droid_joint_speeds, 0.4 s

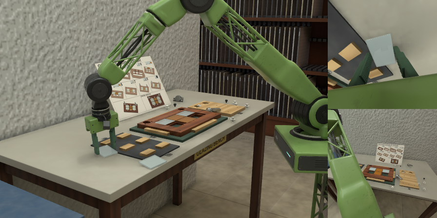R joints -18 46 92 -6 47 72, 878 241 -1, -5 -9 -99, 77 63 -10, 56. Torso joints 558. Base. Camera 582 1551 497, 6 -97 -25, -100 -6 0

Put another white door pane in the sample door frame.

[0.05, -0.14, 0.16, 0.00, -0.02, 0.10, 0.52, 0.000, 0.000, 0.000, 0.000]
